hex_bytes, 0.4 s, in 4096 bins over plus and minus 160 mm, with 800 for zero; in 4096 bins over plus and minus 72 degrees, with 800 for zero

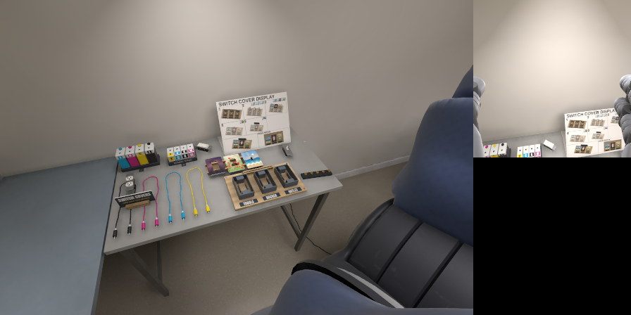R -130 -15 597, -15 29 94, 99 5 14, 152, tips 0 -92 177, 15 90 178, -15 90 178. Base. Head -32 43. Camera 1639, 0 68 73, 100 0 0

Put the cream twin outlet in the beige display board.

70577886F8097C17F908380087F800800781800800781800800800800800800
